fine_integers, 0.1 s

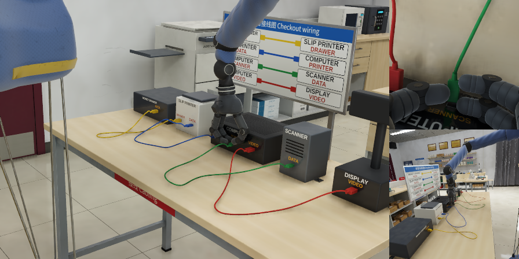R 766 -214 845, 2 -17 -99, 0 99 -17, 8, tips 0 -17 159, 15 14 160, -15 14 160. Base. Camera -563 -1204 1426, 72 63 -31, 67 -74 4
76567,-21408,84533,41,31114,-2604,845,0,-1665,15926,1517,1435,16006,-1517,1426,16015,0,0,0

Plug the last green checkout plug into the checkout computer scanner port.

76954,-21363,84605,50,31118,-2584,0,0,-404,15065,1517,453,15477,-1517,677,15637,-19,6,1
